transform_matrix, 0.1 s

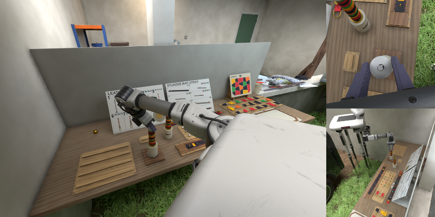R 597 -429 988, -9 -46 -88, -98 18 0, 37. Base. Head -51 30. Camera 227 -70 1391, 55 -67 -50, -77 -63 0
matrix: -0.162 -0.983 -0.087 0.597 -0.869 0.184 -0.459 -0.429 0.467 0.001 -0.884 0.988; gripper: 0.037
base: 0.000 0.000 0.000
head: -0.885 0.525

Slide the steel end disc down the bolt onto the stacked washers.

matrix: -0.163 -0.983 -0.086 0.597 -0.870 0.184 -0.458 -0.429 0.466 0.000 -0.885 0.986; gripper: 0.048
